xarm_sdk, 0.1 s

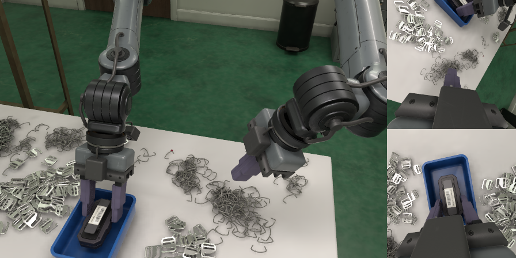R 673 -114 39, 42 0 -91, 1 -100 0, 47. L 611 129 139, -9 -46 -88, -87 -40 30, 0. Base. Camera 1078 154 613, -75 -18 -63, -24 97 1
right.set_servo_cartesian([673.3, -113.9, 39.0, 179.9, -24.8, 0.6])
right.set_gripper_position(428)
left.set_servo_cartesian([610.8, 129.3, 139.4, 161.5, -21.3, -58.3])
left.set_gripper_position(0)
base.move(0.0, 0.0, 0.0)

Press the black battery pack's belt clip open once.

right.set_servo_cartesian([674.3, -113.7, 26.0, 179.9, -24.8, 0.6])
right.set_gripper_position(519)
left.set_servo_cartesian([611.2, 129.2, 139.7, 161.5, -21.3, -58.3])
left.set_gripper_position(1)
base.move(-0.1, 0.3, 0.0)
